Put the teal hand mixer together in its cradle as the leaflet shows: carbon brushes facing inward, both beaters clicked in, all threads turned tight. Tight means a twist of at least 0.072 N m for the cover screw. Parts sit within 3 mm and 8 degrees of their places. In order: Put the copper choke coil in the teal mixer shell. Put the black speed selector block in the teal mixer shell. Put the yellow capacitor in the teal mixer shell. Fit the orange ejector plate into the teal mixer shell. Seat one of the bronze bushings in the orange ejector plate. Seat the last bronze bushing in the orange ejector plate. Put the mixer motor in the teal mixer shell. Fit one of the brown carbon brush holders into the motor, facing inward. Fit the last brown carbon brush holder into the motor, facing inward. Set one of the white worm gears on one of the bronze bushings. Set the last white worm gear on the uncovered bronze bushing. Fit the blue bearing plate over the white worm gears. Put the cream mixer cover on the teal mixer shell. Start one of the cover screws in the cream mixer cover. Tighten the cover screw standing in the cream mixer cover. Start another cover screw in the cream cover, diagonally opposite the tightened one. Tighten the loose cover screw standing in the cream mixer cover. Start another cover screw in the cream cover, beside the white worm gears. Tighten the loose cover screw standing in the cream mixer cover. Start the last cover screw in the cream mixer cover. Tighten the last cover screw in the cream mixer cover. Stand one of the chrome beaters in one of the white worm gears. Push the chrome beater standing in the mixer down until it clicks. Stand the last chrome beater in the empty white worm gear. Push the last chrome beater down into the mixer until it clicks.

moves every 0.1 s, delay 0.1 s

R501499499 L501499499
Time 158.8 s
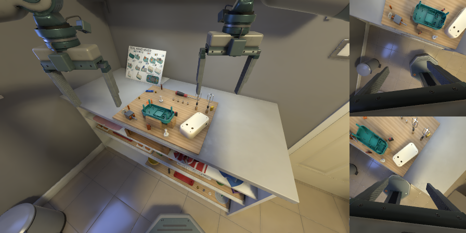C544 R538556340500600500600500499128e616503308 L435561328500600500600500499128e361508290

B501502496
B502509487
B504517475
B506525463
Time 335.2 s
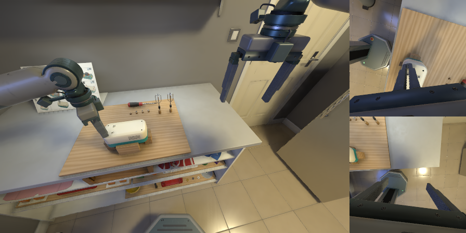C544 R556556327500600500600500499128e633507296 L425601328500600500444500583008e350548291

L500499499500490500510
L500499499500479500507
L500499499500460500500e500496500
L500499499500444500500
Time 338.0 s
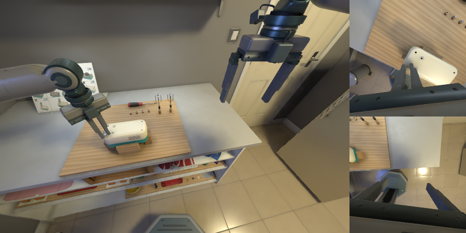C544 R557556327500600500600500499128e633507296 L425601328500600500542500591015e350539289

L500499499500434500500
L501499499501445500500
L500499499500463500500
hold
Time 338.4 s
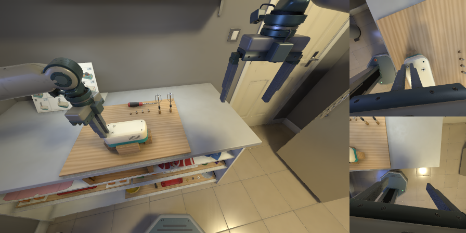C544 R556556327500600500600500499128e633507296 L425601328500600500487500599015e350537289

L500499499
hold
hold
hold
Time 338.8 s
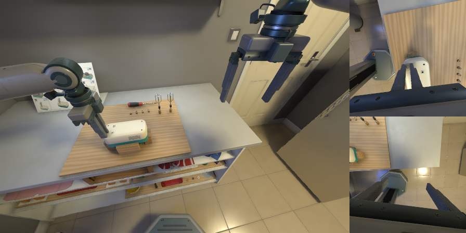C544 R556556327500600500600500499128e633507296 L425601328500600500483500598015e350537289

L501499499501509500485
L501499499501521500500
L500499499500540500500e500501501
L500499499500556500500
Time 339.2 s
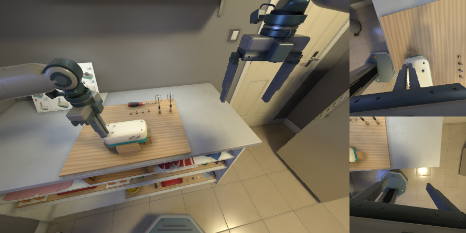C544 R557556327500600500600500499128e633507296 L425601328500600500502500600008e350538289

L500499499500567500500
L500499499500573500500
L500499499500575500500e500505502
L500499499500576500500
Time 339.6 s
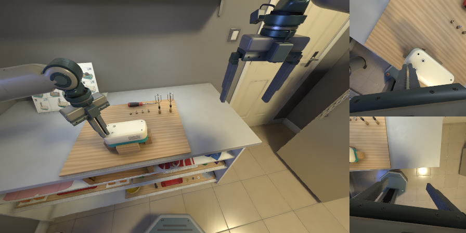C544 R556556327500600500600500499128e633507296 L425601328500600500578500563008e350540289

L501499499500576500500
L501499499500576500500e500504502
L501499499500576500500
L501499499500575500500
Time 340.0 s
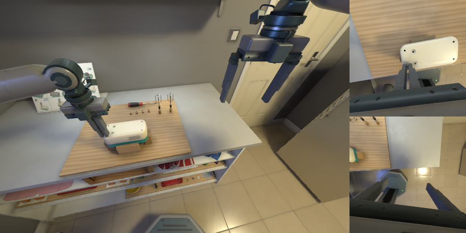C544 R557556327500600500600500499128e633507296 L425601328500600500599500484008e350541289

L500499499500575500500e502504503
L500499499500576500500
L500499499501576500500
L501499499501576500500e500503501
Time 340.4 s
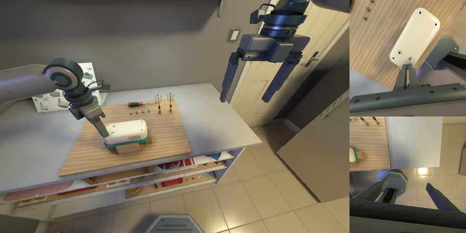C544 R556556327500600500600500499128e633507296 L425601328500600500563500422008e350542290

L501499499500576500500
L501499499500576500500
L501499499500576500500
L501499499500576500500e499505501
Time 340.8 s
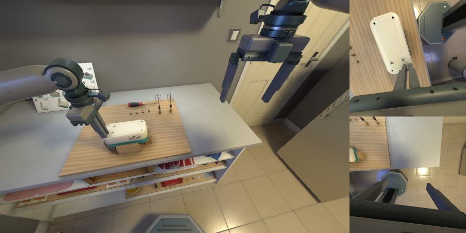C544 R557556327500600500600500499128e633507296 L425601328500600500485500401008e350544290

L501499499500576500500
L501499499500576500500
L500499499500576500500e500504501
L500499499500576500500
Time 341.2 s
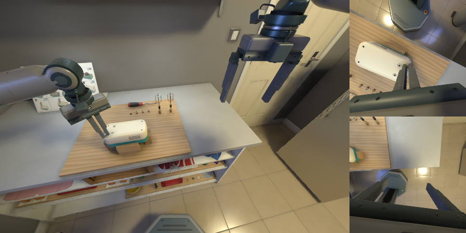C544 R557556327500600500600500499128e633507296 L425601328500600500411500454008e350545290

L500499499500575500500
L500499499500575500500
L500499499500576500500e500503501
L501499499500574500500
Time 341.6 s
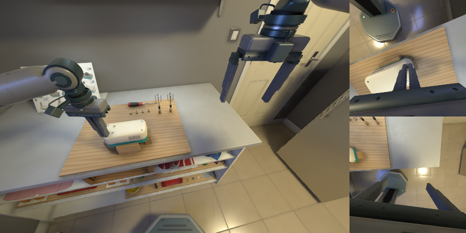C544 R556556327500600500600500499128e633507296 L425601328500600500406500535008e350547290

L501499499500567500500
L500499499500555500500
L500499499500537500500
hold
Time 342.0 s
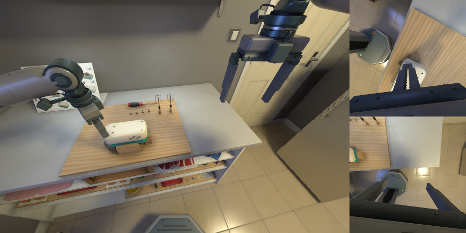C544 R556556327500600500600500499128e633507296 L425601328500600500438500578008e350548291

hold
hold
L500499499500501500500
hold
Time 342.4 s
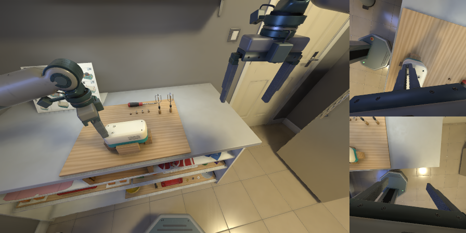C544 R556556327500600500600500499128e633507296 L425601328500600500444500583008e350548291

hold
L500499499500492500510
L500498499500481500507
L501498499500464500500
L501499499500449500500e500495500
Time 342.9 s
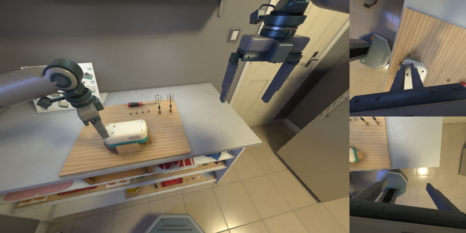C544 R557556327500600500600500499128e633507296 L425601328500600500430500572015e350548291

L501499499500439500500
L500499499500434500500
L500499499500432500500
L500499499500432500500e499495499
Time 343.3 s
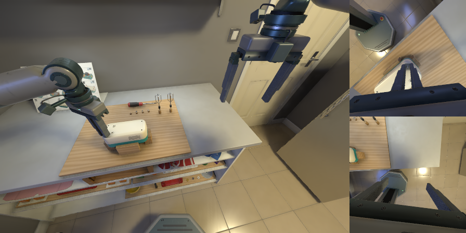C544 R556556327500600500600500499128e633507296 L425601328500600500402500520015e350546290

L500499499500432500500
L501499499500432500500
L501499499500432500500
L501499499500431500500
